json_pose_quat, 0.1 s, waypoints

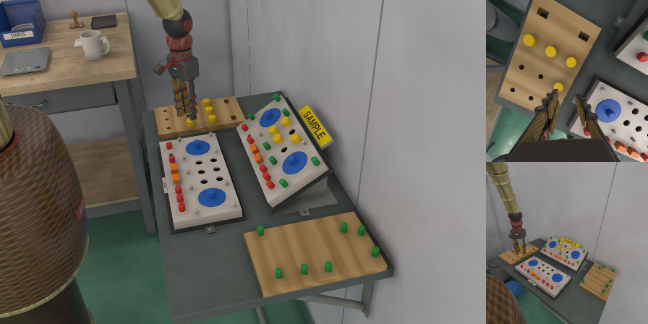R 420 483 84, -1 -2 -100, 64 -77 1, 35. Base. Camera 547 -825 848, 2 80 -60, 100 -6 -4
{"arm": {"position": [0.420, 0.483, 0.084], "rotation": [0.006, 0.940, 0.340, -0.005], "gripper": 0.035}, "base": [0.000, 0.000, 0.000]}

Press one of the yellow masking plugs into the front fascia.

{"arm": {"position": [0.420, 0.510, 0.064], "rotation": [0.002, 0.960, 0.280, -0.003]}}
